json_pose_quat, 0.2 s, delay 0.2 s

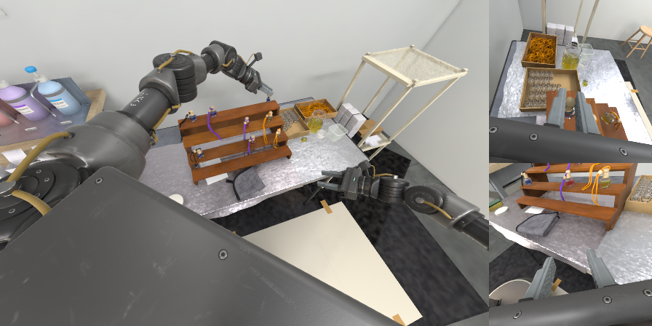R 542 -104 124, 8 88 -47, 100 -9 0, 48. L 799 244 261, 42 -70 -57, -86 -52 1, 15. Camera 114 33 696, 51 26 -82, 45 -89 0
{"right": {"position": [0.542, -0.104, 0.124], "rotation": [0.347, -0.634, -0.579, -0.378], "gripper": 0.048}, "left": {"position": [0.799, 0.244, 0.261], "rotation": [0.230, 0.773, -0.434, 0.403], "gripper": 0.015}}

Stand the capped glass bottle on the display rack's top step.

{"right": {"rotation": [0.348, -0.633, -0.579, -0.378]}, "left": {"position": [0.801, 0.244, 0.235], "rotation": [0.228, 0.774, -0.432, 0.403], "gripper": 0.000}}
